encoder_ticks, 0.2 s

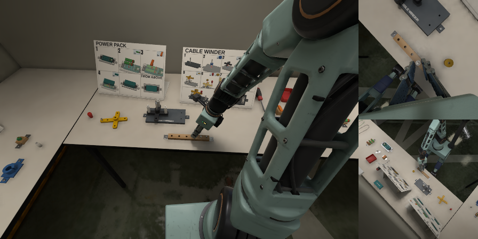R joints 24 14 18 136 25 25 96, 400 26 858, 16 24 -96, 82 -57 0, 23. Torso joints 294. Base. Camera -2 130 1427, 65 -4 -76, -6 -100 0
2316,2213,2251,3591,2337,2329,3139,23,294,0,0,2048

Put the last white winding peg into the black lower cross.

2315,2215,2252,3592,2339,2325,3139,23,294,0,0,2048
